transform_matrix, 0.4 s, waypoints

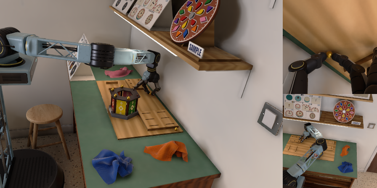R 915 93 33, 13 13 -98, -73 68 -1, 12, tips 0 -21 175, 30 117 163, 0 14 177, -30 118 163. Base. Camera 356 -1284 748, 30 84 -45, 95 -28 12
matrix: -0.667 -0.733 0.132 0.915 -0.722 0.680 0.129 0.093 -0.184 -0.009 -0.983 0.033; gripper: 0.012; thumb: 0.000 -0.021 0.175; index: 0.030 0.117 0.163; middle: 0.000 0.014 0.177; ring: -0.030 0.118 0.163
base: 0.000 0.000 0.000

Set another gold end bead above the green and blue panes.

matrix: -0.672 -0.727 0.143 0.901 -0.714 0.687 0.135 0.073 -0.196 -0.012 -0.980 0.087; gripper: 0.001; thumb: 0.000 -0.012 0.172; index: 0.030 0.105 0.172; middle: 0.000 0.002 0.172; ring: -0.030 0.105 0.171
